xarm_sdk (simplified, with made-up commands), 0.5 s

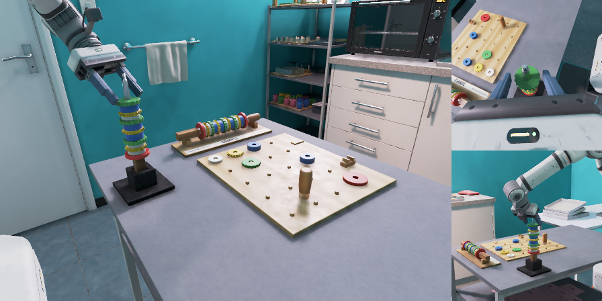R 411 326 241, 30 -63 -71, -90 -43 -1, 61. Base. Camera 227 -328 389, 51 75 -42, 81 -58 -4
arm.set_servo_cartesian([411.3, 326.1, 241.1, -179.5, -44.7, -65.1])
arm.set_gripper_position(475)
base.move(0.0, 0.0, 0.0)

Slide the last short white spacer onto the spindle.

arm.set_servo_cartesian([429.5, 395.7, 250.8, -179.0, -40.9, -68.8])
arm.set_gripper_position(398)
base.move(0.2, 0.0, 0.0)
